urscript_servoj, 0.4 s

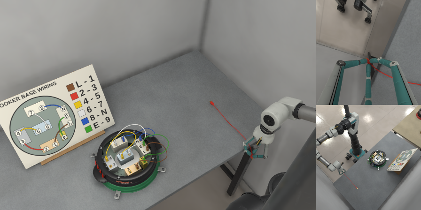R joints 83 100 -108 107 -98 62 -162, 312 -516 -25, 4 -1 -100, 99 -16 4, 9, tips 0 -10 199, 10 6 200, -10 6 200. Torso joints 365. Base. Camera -43 217 1127, 54 -34 -77, -52 -85 1
servoj([1.4513, 1.7440, -1.8896, 1.8589, -1.7053, 1.0821, -2.8301])
rq_move(242)
set_thumb([0.000, -0.010, 0.199])
set_index([0.010, 0.006, 0.200])
set_middle([-0.010, 0.006, 0.200])
set_torso([0.365])
set_base([0.000, 0.000, 0.0000])

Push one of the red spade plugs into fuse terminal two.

servoj([1.4733, 1.7746, -1.9211, 1.8916, -1.7476, 1.0136, -2.8113])
rq_move(240)
set_thumb([0.000, -0.011, 0.199])
set_index([0.009, 0.008, 0.200])
set_middle([-0.010, 0.005, 0.199])
